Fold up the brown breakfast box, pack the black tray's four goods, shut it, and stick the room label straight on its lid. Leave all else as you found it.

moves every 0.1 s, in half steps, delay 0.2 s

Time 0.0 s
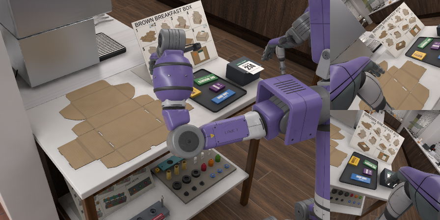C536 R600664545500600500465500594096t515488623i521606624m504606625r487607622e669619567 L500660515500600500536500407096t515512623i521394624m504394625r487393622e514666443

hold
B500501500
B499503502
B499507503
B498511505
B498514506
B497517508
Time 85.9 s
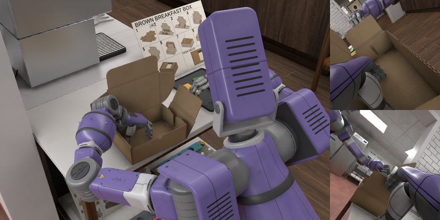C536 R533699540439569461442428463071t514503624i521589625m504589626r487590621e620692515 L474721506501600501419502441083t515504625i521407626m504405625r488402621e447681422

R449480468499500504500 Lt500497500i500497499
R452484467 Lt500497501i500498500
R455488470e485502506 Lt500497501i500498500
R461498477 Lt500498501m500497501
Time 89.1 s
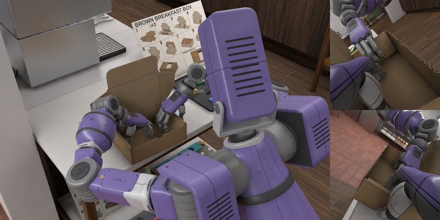C536 R506716522498600498416497446040t515523624i521576625m504581625r488578622e597684525 L475721506501600501419502441086t515505624i521402625m504406625r488402621e447682422

R504516506508500488500i500496500m500497500r500499500
R504510506503500499500t500503499i500495499m500497500r500499500
R504504506495500509500t500503499i500495499m500497500r500499500
R506504506491500514500r500499500e524504497
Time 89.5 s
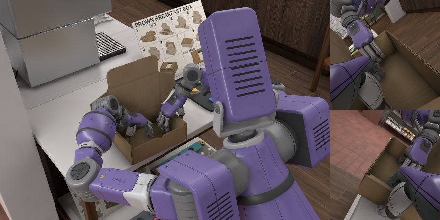C536 R508719523507600504416508446033t516527624i521573626m504577625r488577622e594683525 L475721506501600501419502441086t515505624i521402625m504406625r488402621e447682422

R506502506r500499500
R503502503497500503500t500502499i499493499m500498499r500498500
Rt500503499
Rt500504500i500492499r500498499
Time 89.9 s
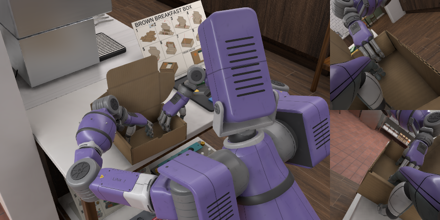C536 R508719523500600500416500446030t516530623i521574625m504576625r488576622e597683525 L475721506501600501419502441086t515505624i521402625m504406625r488402621e447682422

R499502502t500504500i500492499m500498500r500498499 L499502502500500500500
Rt500506499i500491499m500497500
Rt500508498i500490498m500496500r500499500
Rt501510497i500490498r500499500 L500502500
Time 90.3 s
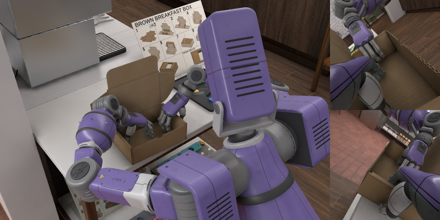C536 R508719523500600500416500446027t516531623i521572625m504574625r488573621e597684525 L475720507501600501419502441087t515505624i521402625m504404625r488402621e447682422

Rt501512497i499489498m500497500
Rt501513496i499488498m500496499r500499500 L500504500
R505500504499500504500t501514496r500498500 L501512498
R509500505496500507500t501516495i500486497m500495499 L499518496499500497500
R508500507492500512500i500485496
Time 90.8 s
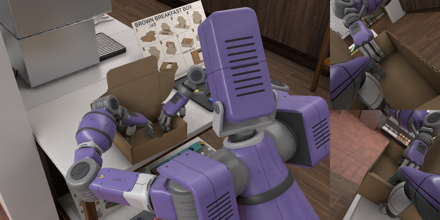C536 R508719523500600500416499446025t516532623i521571626m504573625r488573621e597684525 L475720507501600502419502441087t515505624i521402625m504403625r488402621e447682422

R506500508491500514500t502515495i500483496m501493498r500497500 L499520497
R506500506491500516500t502516494i499482495m501492497r500496499
R506498506491500514500t502515494i499482495m500492498r500496499
R503496505493500508500t502516494r500496499
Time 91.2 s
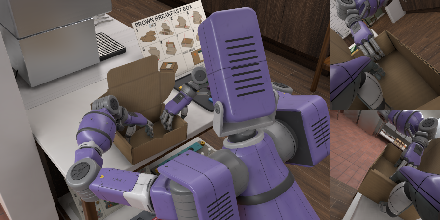C536 R509719524492600495416491446020t516536622i521570626m504572625r488572621e601685524 L475721507502600501419502441087t515505624i521402625m504403625r488402621e447682422

Rt502515494i500484495m500494499r500498500
R497494501499500502500t502516494i500484495
Rt502517493i499485495m500495499r500498500
Rt502519492i499485495m500496499
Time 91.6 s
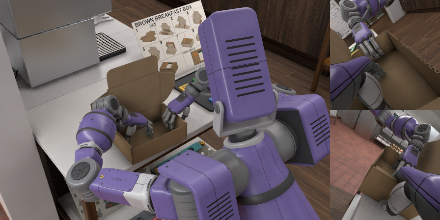C536 R510720524486599491417483447010t516540621i521564625m504566624r488568620e604687523 L475721507502600501419502441087t515505624i521402625m504404625r488402621e447682422

Rt502520491i499486495m500496499r500498500
Rt502522490i499485495m500496499r500498500
R494498498505500491500t503524488i499484494m500495498r500498500
R491498497516500478500t503525487i499483493m500494498r500498500
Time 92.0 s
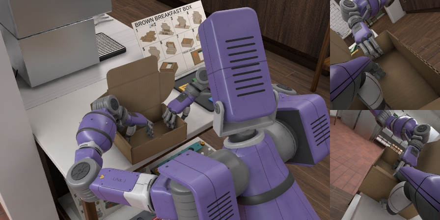C536 R510719524486599491417483447005t516542622i521560624m504562623r488566620e604687523 L475721507502600502419502441088t515506624i521402625m504404625r488402621e447682422

R487500494522500467500t503526487i499481493m501493498r500498500
R485502493523500463500t503527486r500497500
R489502496514500477500t504529484i500482492
R496502501503500499500t504532482i501482492r500497499
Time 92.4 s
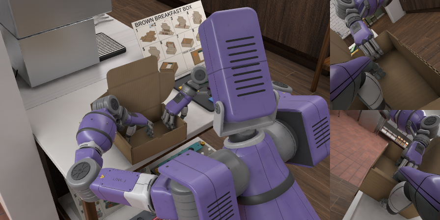C536 R510719524499600500416499446004t516541622i520559625m504561623r488563621e599684524 L475721507502600502419502441088t515506624i521402625m504404625r488402621e447682422

R501502504492500512500 L499518497
R503502503488500517500t505533481i500482492r500497499
R503500503488500517500t505534480i498481491m500494497
R503500503490500518500
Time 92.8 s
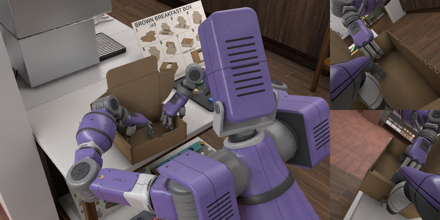C536 R509719524504600503416505446004t516540623i521558625m505560624r488561620e596683525 L475721507502600502419502441088t515506624i521402625m504404625r488402621e447682422

R503500505490500518500t505534479i500479491m500493497
R502498507487500519500t506535478i503478490r501496499
R501498504491500514500
Rt504534479m500491496r501495498e511496499
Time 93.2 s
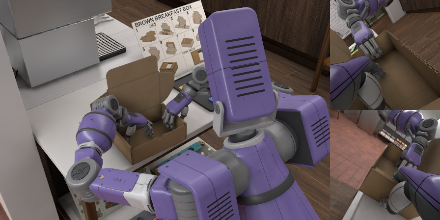C536 R510719524491600495416490446003t515542622i521559625m504561624r487562621e602686523 L475721507502600502419502441088t515506624i521402625m504404625r488402621e447682422

hold
hold
R497498501501500498500 L499516497
R496500501506500487500t504528485i499480492m500493497r500495499 L500504494
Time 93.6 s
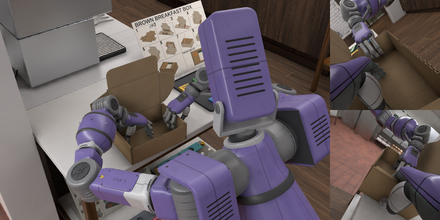C536 R510719524485599491417483446003t516542622i521560625m504561624r488562621e604687523 L475721507502600502419502441088t515506624i521402625m504404625r488402621e447682422

R492502497515500475500t503521490i499485494m500495497r500496499 L503486492501498498500
R493504496521500469500t502515494i498489496m500497498r500497499 L504446493
R494508494522502467500t501512495i498491496m500499499 L502406494500498500500m500499500
R495510496522502467500t501510496i499493497r500499500 L497394491e489446503
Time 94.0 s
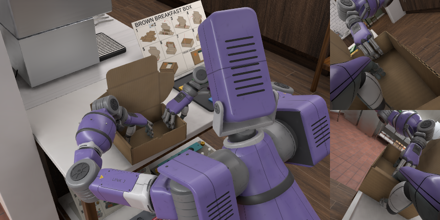C536 R509719524494600496416493445004t516542622i523560625m504561624r488562621e600685524 L475720506502600501419502441087t515505624i521402625m504402626r488402621e447682421

R494512498519500468500t501507498i500495499m500500501 L485410482e487452494
R498512499513500479500t501503499i500498500m500500501 L456444460498502499500e483470469
Rt500499500i500502501m500501500r500502500 L430474439497504501500
Rt500499499i500503500m500502499r500503500 L417492428497504501500
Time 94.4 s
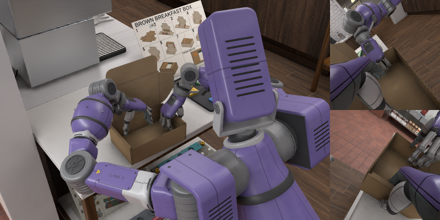C536 R509719524516598511418520447006t515539623i521559624m504561623r488561621e590680526 L474700503502600502420502440087t515504625i521402625m504402626r488402621e444672421

R501506503498500499500t500499500i500503500m500503500r500504500 L420496429497504501500
R503496503493500508500t500498500i500504500m500504500r500504500 L437502443
R505480504487500519500t500491501i500508501m500507501r500506500 L454508459497502501500
R508456503484500524500t500486501i500511500m500510501r500509500 L475508479
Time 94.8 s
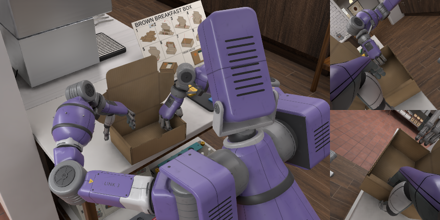C536 R509720524520597513418524447010t515537623i521561624m504563623r488564621e589679526 L458696489501600501418501442087t515504625i521402625m504402626r488402621e440671409

R506436502484500522500t500488501i500508500m500507501r500506501
R501420503487500521500i500504500m500503501 L500500500
R505414504491500516500t500497500m500499500
R521436511496496507500t500498500m500499500
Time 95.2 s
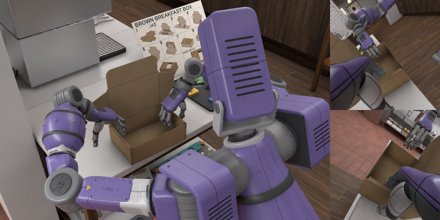C536 R509712524505600503416506446033t515525624i521572625m504573625r487573621e595679526 L452697484501600500418500443087t515504625i521402625m504402626r488402621e439671404

R534466518501492498500e518476504
R525486515
R511496506501498496500
hold
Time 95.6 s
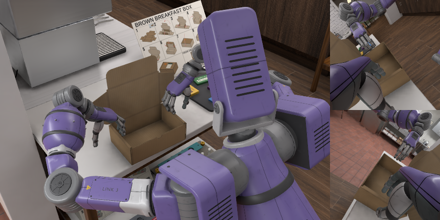C536 R513698526499600500418499443036t515522624i521573625m504572625r487573622e598675527 L452697484500600500418500443087t515504625i521402625m504402626r488402621e439671404

hold
hold
hold
hold
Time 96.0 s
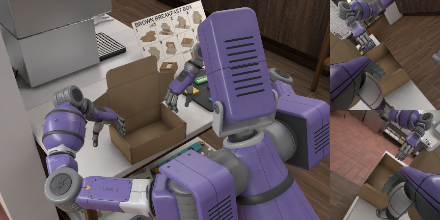C536 R514697527500600500418500443036t515521624i521573625m504572625r487573622e599674527 L452697484500600500418500443087t515504625i521402625m504402626r488402621e439671404

R501500498 L501500498
hold
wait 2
R499510502 L498510499e499496497
R497520501 L496520499
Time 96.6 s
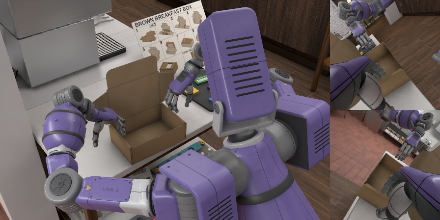C536 R514697527500600500418500443036t515521624i521573625m504572625r487573622e599674527 L452697483500600500418500443087t515504625i521402625m504402626r488402621e439671404

R497524501 L496522499
R497520501 L498520499
R500520500 L498520499
R502526501 L498524499
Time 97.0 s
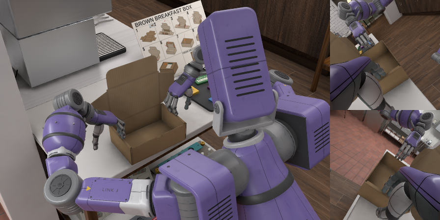C536 R514701527500600500418500443036t515521624i521572625m504572625r487573622e599675527 L452701483500600500418500443087t515504625i521402625m504402625r488402621e439672403

R501534503i500501501 L497530501
R501540503 L497536501
Ri500504502m500502501
R503538505i500506503m500503502
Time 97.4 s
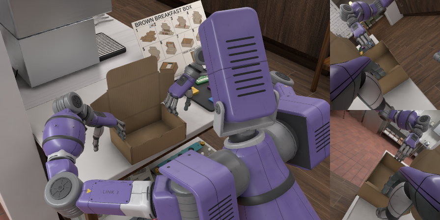C536 R514701526498600499418498443033t515521624i521569624m504570624r487573622e600676526 L452702483502600502418503443088t515504625i521401625m504401624r488402621e439673402

Ri500507503 L497530501m501502503
Ri500508503m500505502
R503536505i500509503m500505502 L497526501
R503520505i500510503 L499504502t500501500
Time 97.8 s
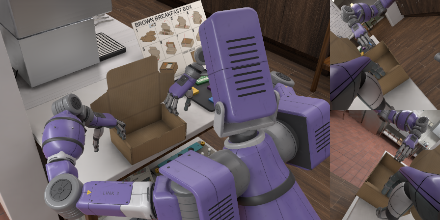C536 R514701526497600499418497443033t515521624i521568624m504570624r487573622e600677526 L452702483503600504418505443089t515504625i521401625m504400624r488402621e439674402

R499502504t500502500i500504502m500500501r500497500 L503480499t500498500i500504500m500503502r500504500
R485492499i500501500m500499500r500496500 L514458477t500492500i500509500m500501500r500509500
R472488495t500507499i500497499m500497499r500494500 L524444453t500489500i500512500m500498499r500513500
R472502491t501511498i500493498m500496499r500495500 L527456444t500490500i500512500r500513500
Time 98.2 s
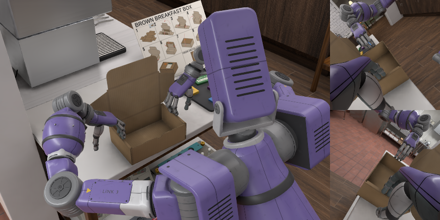C536 R514701527499600499418499443035t515522624i521571626m504572626r487571622e599676526 L452700483502600501418502443085t515503625i521404625m504403626r488404621e439673402

R477524492t501513497i500492498m500496499 L522472454t500490500i500512500r500513500e495484458
R486540497t500497501i500501501m500499501r500498500 L513488475t500490500i500512500r500512500
R496540501t499497502i500500502m500497501r500497500 Lt500490500i500506500r500505500
R500524500t499497502i500499501m500496500 Lt500491500i500505500r500504500
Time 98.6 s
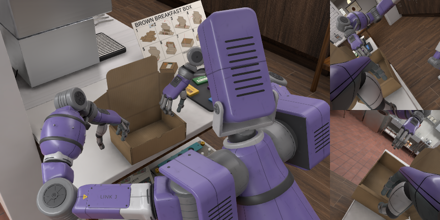C536 R508703525500600500418500443017t516534622i521564624m504568624r488566622e594676527 L457691472500600500418500443065t515490625i521420625m504400625r488421621e438669394

R500510500t500502501i500495500m500495500 Lt500501500i500502500m500503500r500494500
Rt500503499i500497499m500499499 Lt500497499i500506499m500506500r500495500
Rt501509498i500495499m500498500r500496500 Lt500497500i500502500m500505500r500503500
Rt500504500i500496500m500496500r500495500 Lm500508500r500505500
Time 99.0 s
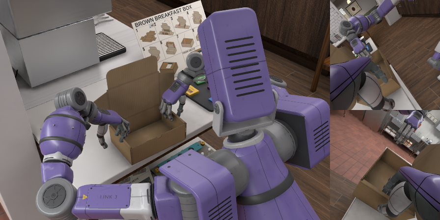C536 R508707526500600500418500443018t515530624i521563625m504564625r488563622e594679526 L457691472500600500418500443054t515483625i521426625m504402625r488422621e438669393

Rr500494500 Lm500511500r500505500
Rt499500501i500497500m500495500r500494500 Lm500512500
Rt499503500i500496500m500495500r500499500 Lm500512500
Rt500499500i500496500m500495500 Lm500512500
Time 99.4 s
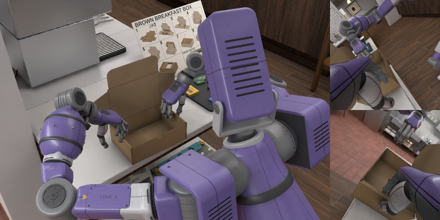C536 R508707526500600500418500443010t516535624i521559625m504560625r487558622e594679526 L457691472500600500418500443043t515479625i521428625m504414625r488426621e438669393

Rt500499500i500499500m500498500r500501499 Lt500495499i500502500m500499500
Rt500506498i500498499m500499499r500498499 Lt500500499i500499500m500501500
Rt501513496i500496498m500499499 Lt500500499i501500500m500501500
Rt501516495i500494498m500497499 Lt500503500i500499500m500506500
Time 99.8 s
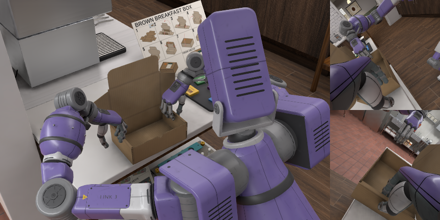C536 R508707526500600500418500443008t515533625i521557625m504557626r487558622e594679526 L457691472500600500418500443036t515476624i521429625m504422625r488427621e438669393

Rm500497498r500498499
Ri499493498m500496498
R502500501i499493497r501497499
R506500508r501498499
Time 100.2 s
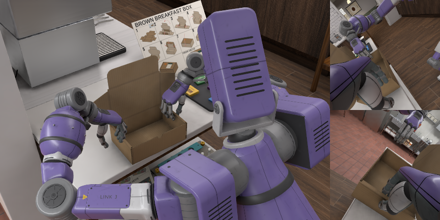C536 R508707526500600500418500443005t515537624i521557625m504557625r487557621e594679526 L457691472500600500418500443036t515479624i521428625m504427625r488427621e438669393

R513500519500498500500
R525500534
R533500547500496500500e516490501
R540500558500494500500e516486501
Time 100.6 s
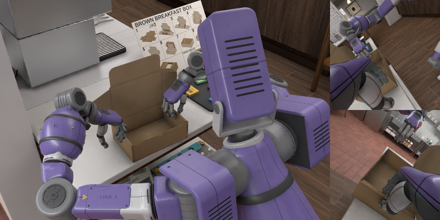C536 R510707528500600500419500442005t515537624i521557625m504557625r488556621e595679526 L457691472500600500418500443036t515479624i521428625m504427625r488427621e438669393

R544500563500494500500
R541500560500496500500
R537500553500496500500
R527500539
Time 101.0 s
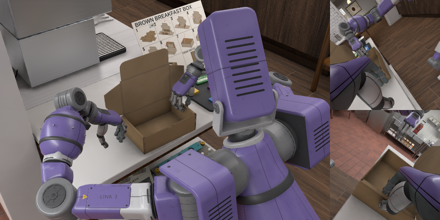C536 R518707540500600500421500439005t515537624i521557625m504557625r488556621e598677526 L457691472500600500418500443036t515479624i521428625m504427625r488427621e438669393

R518500527
R508500513
Rt501509497i500494498m501497499r500499500
Rt500503499i500498499m500499499
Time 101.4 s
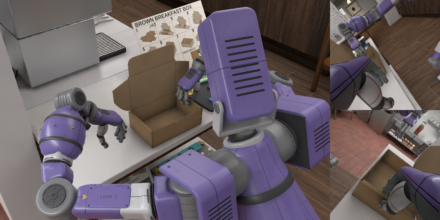C536 R524707548500600500422500438005t515537624i521557625m504557625r488557621e599676526 L457691472500600500418500443036t515479624i521428625m504427625r488427621e438669393

Rt500499500i500501500m500501500r500501500
Rt500499500i500501500
Rt500499500i500502500m500502500r500502500
Rt500498500i500502500m500503500r500503500
Rt500494500i500506500m500506500r500507500
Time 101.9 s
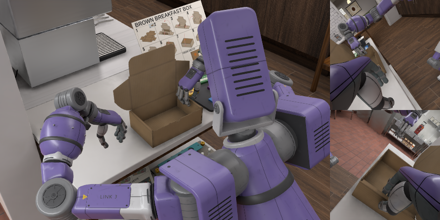C536 R524707548500600500422500438008t515535624i521558625m504558625r488557621e599676526 L457691472500600500418500443036t515479624i521428625m504427625r488427621e438669393

R500500500500498500500t500490500i500509500m500510500r500511500
hold
Ri500505500
hold
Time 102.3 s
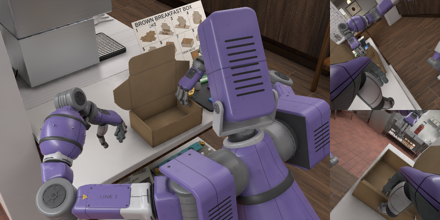C536 R524707548500600500422500437020t515529624i521564625m504565625r488565621e599676526 L457691472500600500418500443036t515479624i521428625m504427625r488427621e438669393

hold
R500496500t500497500i500503500m500503500r500503500
R500476500t500495500i500505500m500505500r500505500
R501454496t500497500i500503500m500503500r500503500
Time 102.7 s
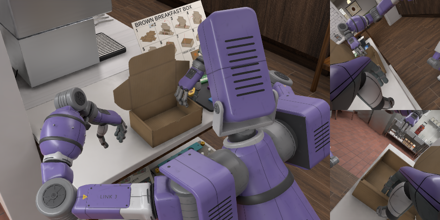C536 R524707548500600500422500437030t515524624i521569625m504570625r488570621e599676526 L457691472500600500418500443036t515479624i521428625m504427625r488427621e438669393

R511438485t500493500i500507500m500506500r500507500
R524434472t500489500i500511500m500511500r500511500
R527444469t500485500i500515500m500515500r500515500
R522462473e526484498
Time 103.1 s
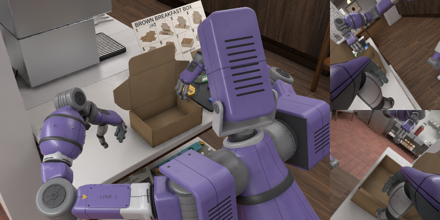C536 R525697546500600500422500437043t515518624i521576625m504576625r488577621e599673527 L457691472500600500418500443036t515479624i521428625m504427625r488427621e438669393

R511480485e517484499
Re506494500
Rt500499500
hold
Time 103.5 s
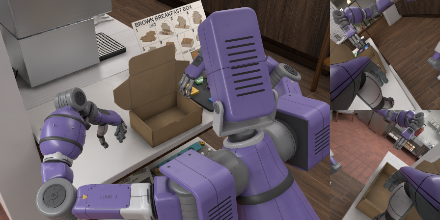C536 R529690541500600500422500437069t515505624i521589625m504589625r488590621e605669527 L457691472500600500418500443036t515479624i521428625m504427625r488427621e438669393

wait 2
R500500500 B500499500
B501494499
B503487498
B504481498
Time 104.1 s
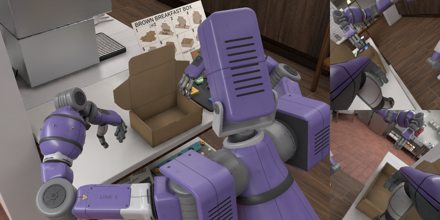C536 R529690541500600500422500437070t515504624i521589625m504589625r488590621e605669527 L457691472500600500418500443036t515479624i521428625m504427625r488427621e438669393

B505475497
B505470497
B506467496
B507465496
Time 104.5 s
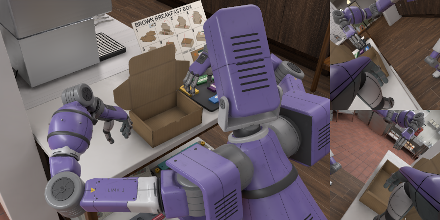C536 R535690547500600500422500438070t515504624i521589625m504589625r488590621e610669532 L462691479500600500417500444036t515479624i521428625m504427625r488427621e442669400

B507464495
B506465496
B506467496
B506471496
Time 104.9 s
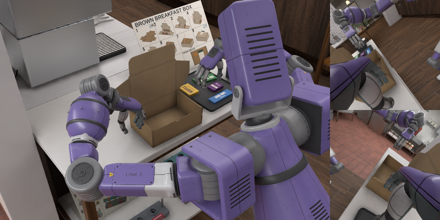C536 R546690559500600500421500439070t515504624i521589625m504589625r488590621e621669543 L473691491500600500417500445036t515479624i521428625m504427625r488427621e452669412

B505476497
B503482498
B502488499
B501494499
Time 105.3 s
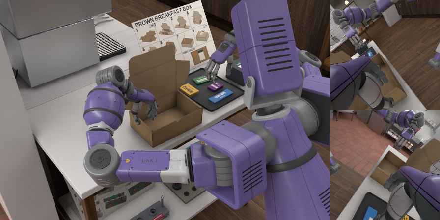C536 R557690569500600500420500440070t515504624i521589625m504589625r488590621e631669552 L483691502500600499416500446036t515479624i521428625m504427625r488427621e461669423

hold
hold
hold
hold
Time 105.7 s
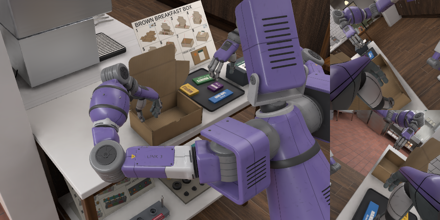C536 R559690572500600500420500440070t515504624i521589625m504589625r488590621e634669554 L485691505500600499416500446036t515479624i521428625m504427625r488427621e463669426

hold
R490504505500514500500t500496500i500504500m500504500r500504500 L488500490500498500500
R478506512500528500500t500491500i500509500m500509500r500509500 L477502479500496500500
R466510517500542500500t500487500i500509501m500513500r500513500 L466502467500494500500
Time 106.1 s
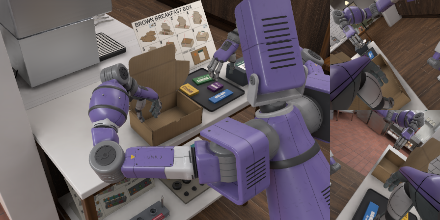C536 R559690571500600500420500440070t515504624i521589625m504589625r488590621e634669554 L485691504500600500416500446036t515479624i521428625m504427625r488427621e463669426

R459512519500552500500r500509500 L461502463500494500500
R458514521500556500500i500505499r500505500 L464500466502494501500
R458514523500556500500i500503499 L474500476502496501500
R456514522502556501500 L487502488
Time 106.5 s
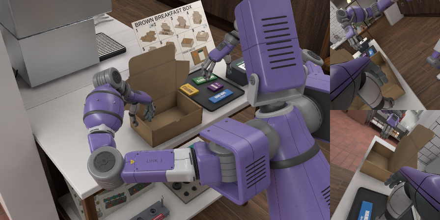C536 R553692575500600500407500465095t515491624i521600626m504602625r488602622e634670554 L479692498500600500418500443036t515479624i521428625m504427625r488427621e463669419

R456512522502556501500i500501500 L497502497498498499500
R456514522501556502500e484494504 L500500500
R456514522501556502500
R456512522502558501500
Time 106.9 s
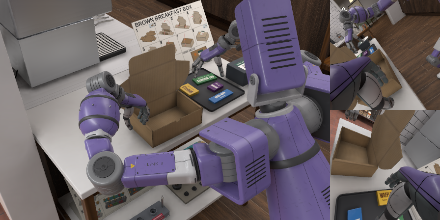C536 R544695579501600500400501505096t515491624i521603625m504603625r488604622e632671555 L475692495500600500419500441036t515479624i521428625m504427625r488427621e463669416

R456514522500558500500
R456514522500556500500
R456512522502556501500
R458512523502556501500
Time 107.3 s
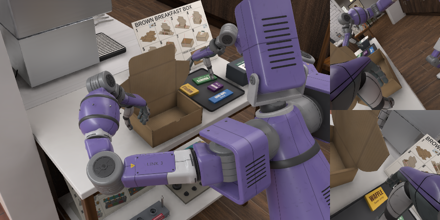C536 R534698584500600499411500545096t515491624i521603625m504603625r488604622e625670555 L475692495500600500420500441036t515479624i521428625m504427625r488427621e463668416

R460516522502554501500
R473534513502534499500
R490544505501512498500
R502534501500502500500
